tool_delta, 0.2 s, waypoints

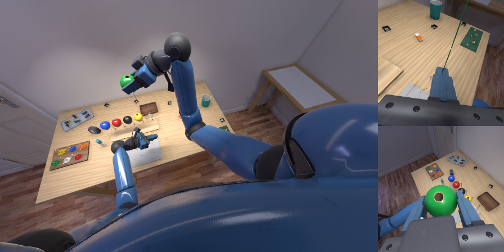R -215 311 376, -83 56 4, 5 0 100, 59. L -220 735 373, 65 53 55, 65 0 -76, 0. Base. Camera 1704, 0 85 53, 100 0 0

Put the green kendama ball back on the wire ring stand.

R503507502498500502490 L502493502501500499501 B500500500
